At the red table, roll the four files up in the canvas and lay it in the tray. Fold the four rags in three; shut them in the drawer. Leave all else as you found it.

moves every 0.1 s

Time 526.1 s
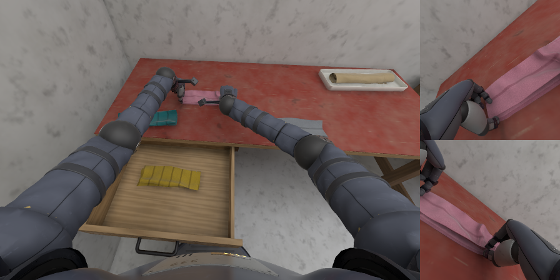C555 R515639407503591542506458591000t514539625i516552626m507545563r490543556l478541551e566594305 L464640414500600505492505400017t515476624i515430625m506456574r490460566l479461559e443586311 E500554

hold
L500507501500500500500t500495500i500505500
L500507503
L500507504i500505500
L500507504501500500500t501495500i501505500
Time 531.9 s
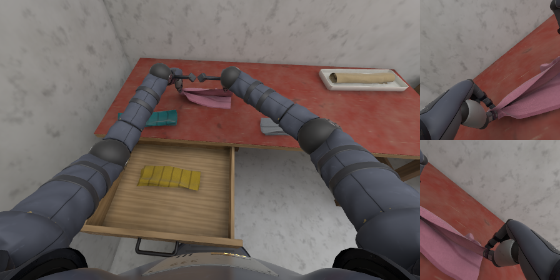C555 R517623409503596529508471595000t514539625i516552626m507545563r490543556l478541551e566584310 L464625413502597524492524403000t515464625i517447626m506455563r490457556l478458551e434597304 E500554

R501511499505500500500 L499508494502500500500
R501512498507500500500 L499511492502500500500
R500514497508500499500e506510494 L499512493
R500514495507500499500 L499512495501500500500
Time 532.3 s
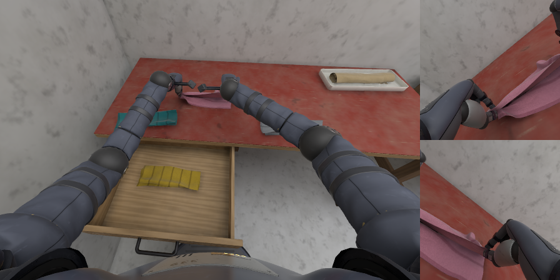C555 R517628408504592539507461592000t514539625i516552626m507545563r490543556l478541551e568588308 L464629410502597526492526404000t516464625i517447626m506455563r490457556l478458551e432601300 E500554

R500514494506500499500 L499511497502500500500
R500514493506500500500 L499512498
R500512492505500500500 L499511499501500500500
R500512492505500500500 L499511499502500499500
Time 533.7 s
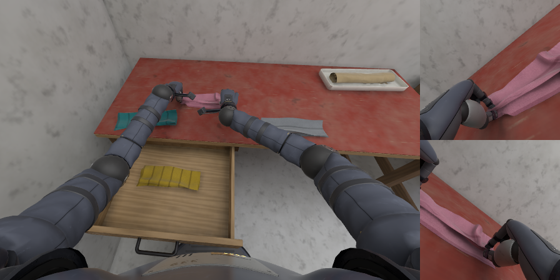C555 R516638402505585553507447584000t514539625i516552626m507545563r490543556l478541551e571599301 L463638410503595530492530405000t516463625i517447626m506455563r490457556l478458551e432605297 E500554

R500499499t501497499i499507500m500498508r500499505l501498506
R500499499t501491500i499510500m500500506r500498506l501498507
R500499499t501490500i499511499m500500506r500499504
R500499499m500499503l500500504
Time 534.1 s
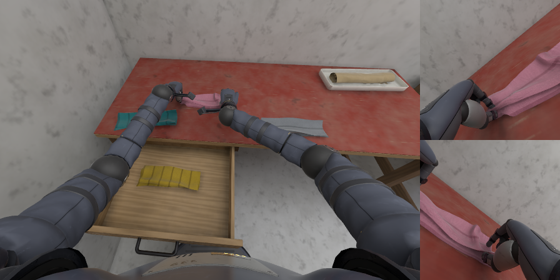C555 R516637401505585553507447584007t515531624i516562625m507544572r490541562l479539558e572599301 L463639410502595530492530405000t515463625i517447626m506455563r490457556l478458551e432605297 E500554

R500499499t500498500i500503500m500499503r500500502l500500502
hold
R499500500r500500502
Rr500500502
hold
Rr500499501
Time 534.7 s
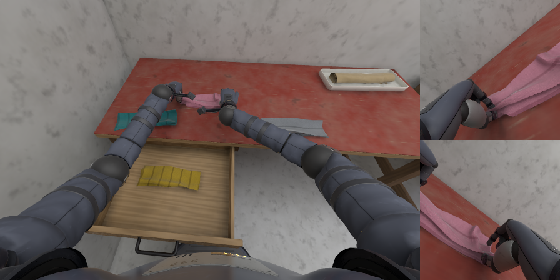C555 R516637401505585553507447584008t515530624i516564625m507543574r490541565l479539560e572599301 L463639410502595530492530405000t515463625i517447626m506455563r490457556l478458551e432605297 E500554

R500500499t499495500i499504500r500499501
R500498497t499494500i499505500
R500495496t500495500e505496502
R500491495498500500500
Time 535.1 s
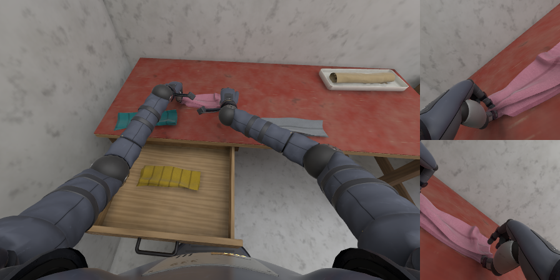C555 R516635400505585553507447585016t515525624i515568625m507543574r490540566l479539560e573598301 L463638410502595530492530405000t515463625i517447626m506455563r490457556l478458551e432605297 E500554

R501489496496500500500i500501500
R502493499494500500500
R503497502491500501500
R504498505489500501500
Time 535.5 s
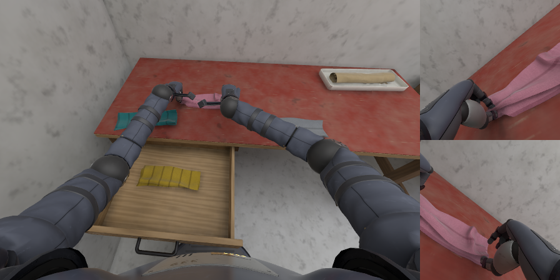C555 R517632399504590543507457590017t515525624i515569625m507543574r490540566l479539560e575595302 L463638410502595530492530405000t515463625i517447626m506455563r490457556l478458551e432605297 E500554

R504499507488500501500
R504500507488500501500
R504499506488500501500
R504499506488500501500
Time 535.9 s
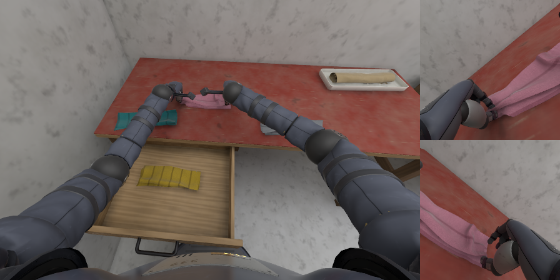C555 R519631402503597526508474596017t515525624i515569625m507543574r490540566l479539560e572590306 L463638410502595530492530405000t515463625i517447626m506455563r490457556l478458551e432605297 E500554

R504500506488501501500
R504500506490501501500
R503500504492500501500
R502499503494500500500
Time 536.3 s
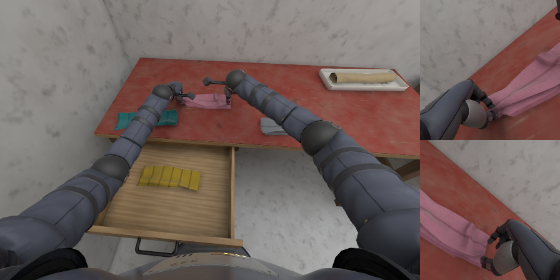C555 R520631403501599511509488599017t515525624i515569625m507543574r490540566l479539560e568585309 L463638409502595530492530405000t515463625i517447626m506455563r490457556l478458551e432605297 E500554

R501500502496500500500
R501501501498500500500
R501501500499500500500
hold
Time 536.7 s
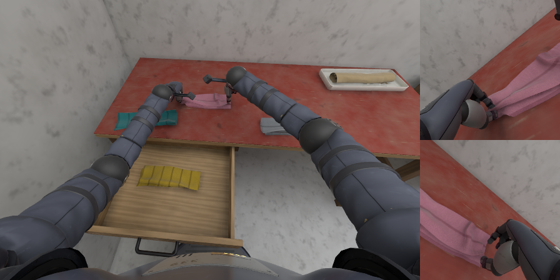C555 R521631403501600508509492599017t515525624i515569625m507543574r490540566l479539560e567584310 L463638409502595530492530405000t515463625i517447626m506455563r490457556l478458551e432605297 E500554

hold
hold
R498504500
R498507500499500500500
R497509500
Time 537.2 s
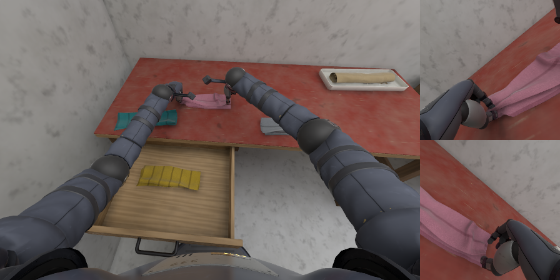C555 R520633403501600508509492599017t515525624i515569625m507543574r490540566l479539560e566584310 L463638410502595530492530405000t515463625i517447626m506455563r490457556l478458551e432605297 E500554

R497509500499500500500
R496510500498500500500
R497510501
R497509501
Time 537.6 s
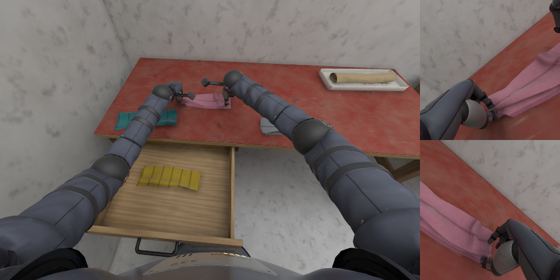C555 R519637404501600506509494599017t515525624i515569625m507543574r490540566l479539560e563585310 L463638409502595530492530405000t515463625i517447626m506455563r490457556l478458551e432605297 E500554

R499509501499500500500
R500509501
R500507502
R500505501
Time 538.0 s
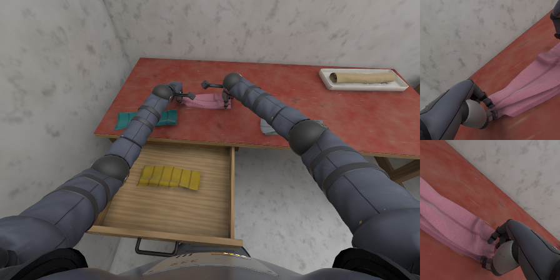C555 R518640404501600505509495599017t515525624i515569625m507543574r490540566l479539560e561585310 L463638409502595530492530405000t515463625i517447626m506455563r490457556l478458551e432605297 E500554

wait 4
R500503500
hold
R500504500
Rt500499500
hold
Ri500501500
hold
hold
Rt500504500i500496500
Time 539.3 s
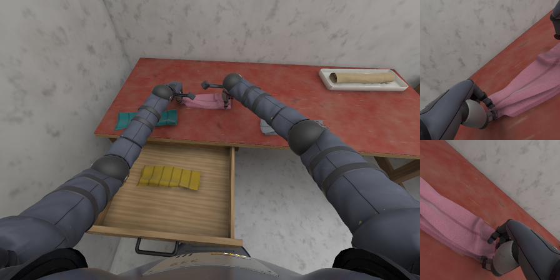C555 R518640404501600505509495599017t515525624i515569625m507543574r490540566l479539560e560585310 L463638410502595530492531405000t515463625i517447626m506455563r490457556l478458551e432605297 E500554

R501504502
R501505504501500500500t500504500i500495500
R501505505t500504500i500495500
R501504504501500500500t500504500i500495500
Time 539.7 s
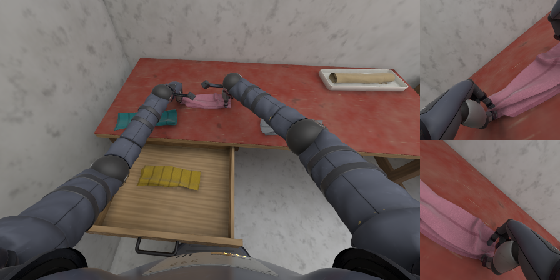C555 R518640406501600506509494599011t515528624i515564626m507543574r490540566l479539560e559585311 L463638410502595530492531405000t515463625i517447626m506455563r490457556l478458551e432605297 E500554

R501504504t500504500i500495500
R501505505501500500500t501505500i501494500
R501505505502500499500i501495500
R501504504503500499500t501505500i501494500
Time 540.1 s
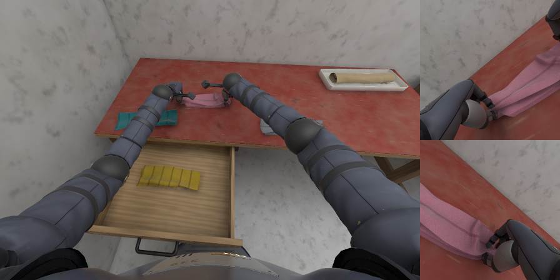C555 R519640408501600508509492599004t515531624i516558626m507543574r490540566l479539560e558585311 L463638410502595530492531405000t515463625i517447626m506455563r490457556l478458551e432605297 E500554

R501504504503500500500t500505500i500494500
R502504504503500500500t500505500i500494500
R502505502t500506500i501493499
R501505501t500506500i501492498
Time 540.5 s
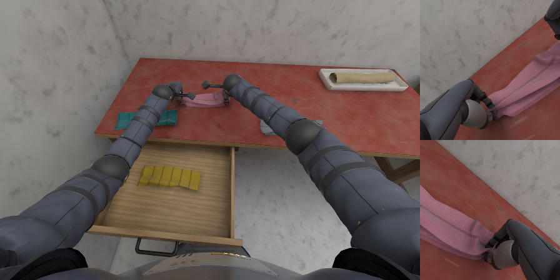C555 R519640409501599511508489599000t515534625i516553626m507543574r490540566l479539560e558585311 L463638410502595530492531405000t515463625i517447626m506455563r490457556l478458551e432605297 E500554

Rt500505498i501494498
R501505500t501515495i503484494m500500498r500500498l500500498
Rt503525490i505476489m500500497r500500497
R502504500t503530488i505473486m500500497l501500497
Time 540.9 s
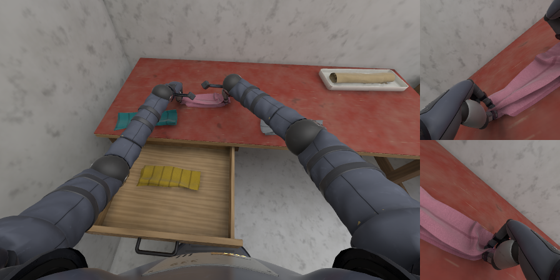C555 R518640409501599511508489599000t515535625i517550625m507543572r490540564l479539558e558585311 L463638410502595530492531405000t515463625i517447626m506455563r490457556l478458551e432605297 E500554

Rm500500497r500500497
Rm500500497r500500497l501501497
Rm500500497
Rm500500497r500500497l500500498
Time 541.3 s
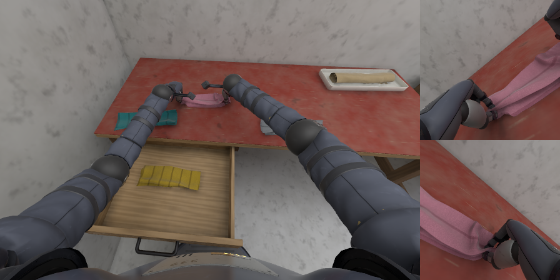C555 R519640409501599511508489599000t515536625i517551625m507543568r491540561l479540555e559585311 L463638410502595530492531405000t515463625i517447626m506455563r490457556l478458551e432605297 E500554

R501503500m500500497r500500497l500500498 L500501500
R501500499502500499500m500500497l500500498 L500498501499500500500
R501496498503500499500m500500497r499501498l500501498 L500494501498500500500
R501492496503500500500m500501498 L501491500497500501500
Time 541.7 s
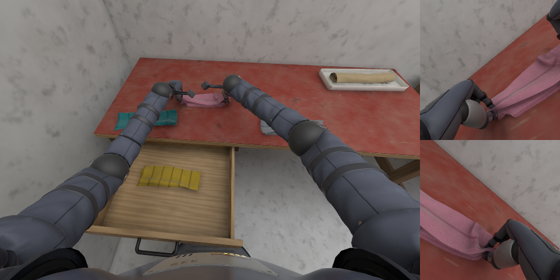C555 R519638408502599514508486599000t515536625i517551625m507543564r490540558l479540552e561586310 L463637409502596528492528404000t515464625i517447626m506455563r490457556l478458551e432604297 E500554

R500490496503500500500m500501498r500501499l500501499 L500490500
R499490496504500500500m500501499r500501499l500501499 L501490500498500500500
R500491496504500500500m500501499 L500491500497500500500
R500492497503500500500r500501499 L500491501497500500500
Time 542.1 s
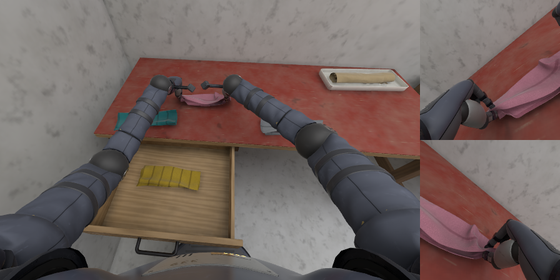C555 R519634406502598520508480598000t515536625i517551625m507545563r490541557l478542551e565587309 L463632409502597525492525403000t515464625i517447626m506455563r490457556l478458551e432602299 E500554

R500493498502500499500r500501499 L500493501
R499496498 L500497500
Rr499501499
hold
hold
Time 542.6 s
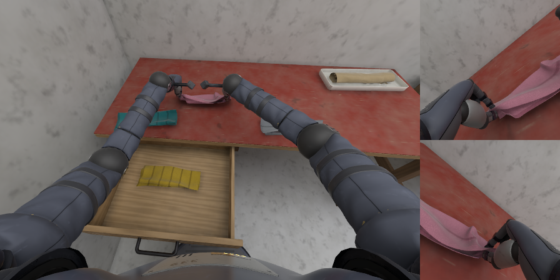C555 R519632406503598521508479597000t515536625i517551625m507545563r490542556l478542551e567587309 L463631410502597524492524403000t515464625i517447626m506455563r490457556l478458551e432601300 E500554

R500500500r500501500 L500500500
R500496500e500493500 L500496500e498493501
R500489500e500486500 L500489500e498485501
R500481500e500480500 L500482499e500480500
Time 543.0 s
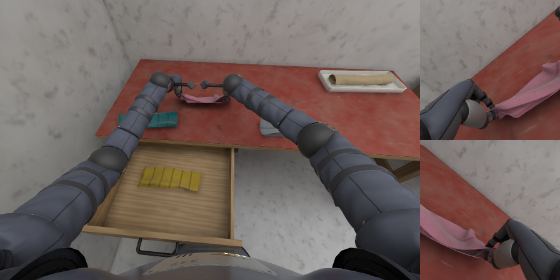C555 R519632406503598521508479597000t515536625i517551625m507545563r490543556l478542551e567588309 L463631410502597524492524403000t515464625i517447626m506455563r490457556l478458551e432602300 E500554

R500477499e501478500 L500477499e500478500
R500474500e501477501 L500474500e500477501
R500476500e501478501 L500475500e500478501
R500479500e501479500 L500479500e500479501
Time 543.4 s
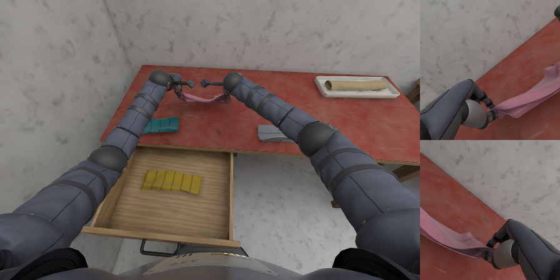C555 R518630406502598521508479597000t515536625i517551625m507545563r490543556l478542551e567587309 L463629410502597524492524403000t515464625i517447626m506455563r490457556l478458551e432601300 E500554

R500482500e500480500 L500481500e500479500
R501481500e500480500 L500481500e500479500
R500481499e500480500 L500481500e500479500
R500481499e500480500 L500481499e500479500
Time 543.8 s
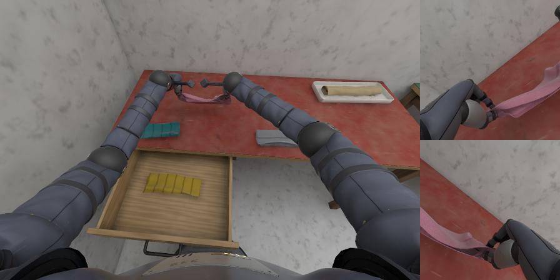C555 R519630406502598521508479597000t515536625i517551625m507545563r490543556l478542551e567587309 L463629410502597524492524403000t515464625i517447626m506455563r490457556l478458551e432601301 E500554

R500481500e500479500 L500480499e500479500
R500483500e499480500 L500484500e501480500
R500490500e499485499 L500490500e501484500
hold
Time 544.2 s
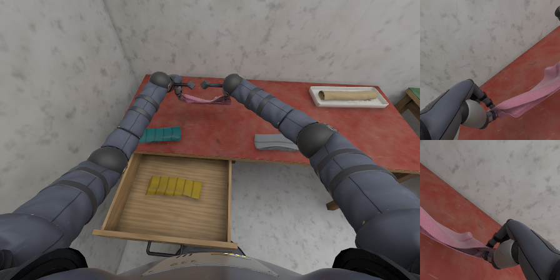C555 R519632406502598521508479597000t515536625i517551625m507545563r490543556l478542551e567587309 L463631410502597524492524403000t515464625i517447626m506455563r490457556l478458551e432601300 E500554

hold
hold
R500499500
hold
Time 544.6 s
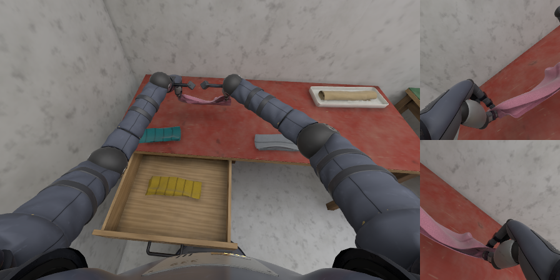C555 R519632406502598521508479597000t515536625i517551625m507545563r490543556l478542551e567587309 L463631409502597524492524403000t515464625i517447626m506455563r490457556l478458551e432601300 E500554

hold
R499501496 L498501496
R497502492 L496502492
R495503486 L494504486499500500500
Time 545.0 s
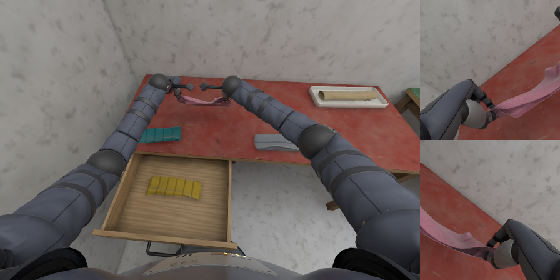C555 R518632403502598521508479597000t515536625i517551625m507545563r490543556l478542551e567588308 L462631407502597524492524403000t515464625i517447626m506455563r490457556l478458551e430602299 E500554

R493504480 L493504481
R492505475 L491506476
R490505472 L489506473
R490506470 L489507471499500500500
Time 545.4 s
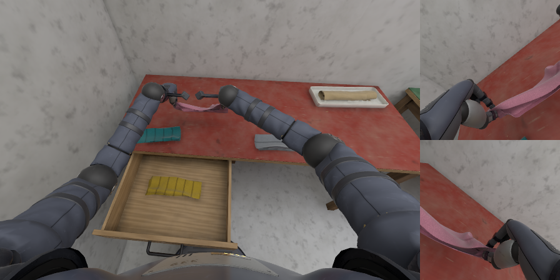C555 R514634392502598521508479597000t515536625i517551625m507545563r490543556l478542551e571592305 L458633396502597523492523403000t515464625i517447626m506455563r490457556l478458551e424609291 E500554

R489506469e508510492 L489507470
R489507469500501501500e507509492 L489507470499500500500
R489507470e505509492 L489507471499500500500
R489506470 L489507471
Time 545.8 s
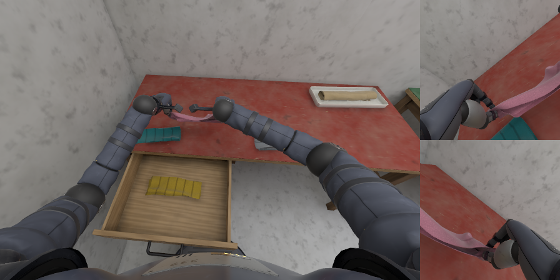C555 R509637379502598521509479597000t515536625i517551625m507545563r490543556l478542551e574597301 L453636383502597522492522403000t515464625i517447626m506455563r490457556l478458551e416615281 E500554

R490506469 L488508471499500500500
R490506470 L488508470
R489508470 L489508470499500500500
R489508470 L489508471498500500500
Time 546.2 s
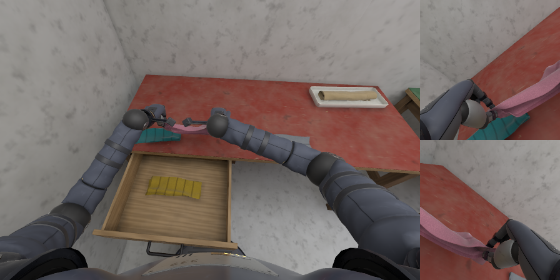C555 R504640366502598521509479597000t515536625i517551625m507545563r490543556l478542551e575602297 L448639370502598521492521403000t515464625i517447626m506455563r490457556l478458551e409618269 E500554

R489508470499499500500e499508494 L489509471
R489510471e498507495 L489510471
R489511472498500500500 L489511471498500500500
R488511471 L489511472
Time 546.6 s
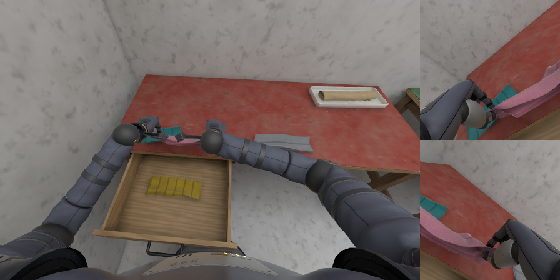C555 R499643353501598519509481598000t515536625i517551625m507545563r490543556l478542551e574606294 L443643357502598519492519402000t515464625i517448626m506455563r490457556l478458551e402619258 E500554

R488511471 L488511472498500500500
R489511471498500500500 L488511471
R489511472 L489511471498500500500
R489512472498500500500e493508493 L489512472
